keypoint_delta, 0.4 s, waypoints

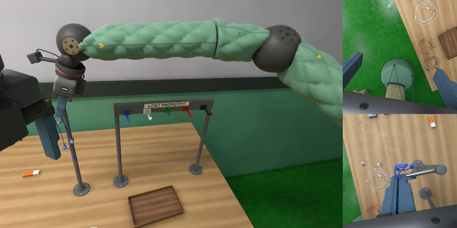R -290 340 492, -34 94 -10, -26 0 97, 1. L -175 217 161, 0 100 0, 38 0 93, 110. Camera 774, 5 54 84, 100 -9 0

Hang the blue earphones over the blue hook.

R493492457538512515541512507 L500500499500501501500500501
